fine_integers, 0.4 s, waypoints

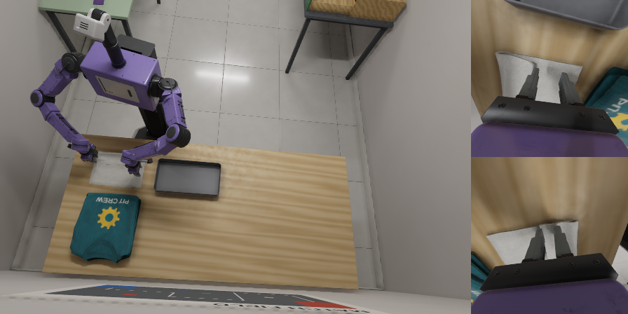R 417 -129 836, 0 0 -100, -97 -23 0, 23. L 418 151 870, 0 0 -100, 97 24 0, 42. Base. Camera 827 690 2479, -38 -1 -92, -27 96 10
41680,-12882,83643,24635,-19437,-30,2276,41819,15107,86987,19394,24671,13,4158,0,0,0

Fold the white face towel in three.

43907,-12213,86131,24658,-19440,-87,4002,43475,15533,86723,19449,24738,-143,4158,-2,-1,-3
